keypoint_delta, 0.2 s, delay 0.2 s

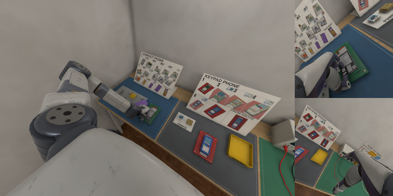R 554 275 -64, 0 100 0, 62 0 78, 96, tips 15 -12 123, 21 106 124, 4 106 125, -13 107 122, -28 104 102. L -15 679 385, 1 100 -1, -57 0 -82, 17, tips 18 -25 107, 18 -69 108, 7 -44 69, -10 -40 60, -21 -40 55. Head 39 50. Camera 1541, 0 77 64, 100 0 0

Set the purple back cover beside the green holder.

R500500500 L500493500498500496503500503t499500500i499500499m499500504r500500505l500501503
